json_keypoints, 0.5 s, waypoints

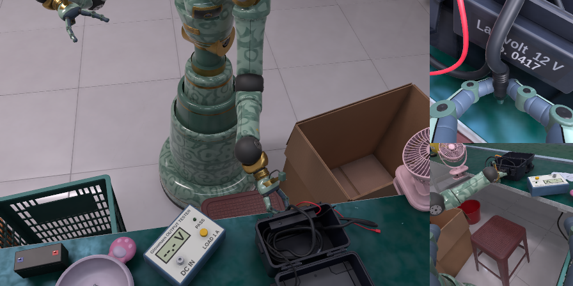R 351 -100 268, 5 97 -24, 100 -6 -3, 83, tips 0 -50 96, 0 49 97. L 379 506 34, 33 84 -43, 94 -24 24, 4, tips 0 7 95, 0 -8 96. Camera 806 612 850, -49 -35 -80, -59 80 1
{"right": {"points": [345.2, -216.4, 296.0, 299.7, -96.9, 269.2, 402.7, -103.0, 266.0], "thumb": [0.0, -49.5, 96.4], "index": [0.0, 49.0, 96.9]}, "left": {"points": [339.7, 405.3, 85.7, 390.3, 503.4, 37.1, 367.6, 509.3, 31.4], "thumb": [0.0, 7.2, 95.2], "index": [0.0, -7.9, 95.9]}}

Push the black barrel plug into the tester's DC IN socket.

{"right": {"points": [345.1, -216.4, 296.0, 299.6, -97.0, 269.1, 402.6, -103.0, 266.1]}, "left": {"points": [342.1, 371.2, 135.4, 403.8, 463.5, 88.8, 385.8, 471.2, 84.6], "thumb": [0.0, -14.2, 80.7], "index": [0.0, 22.7, 71.3]}}
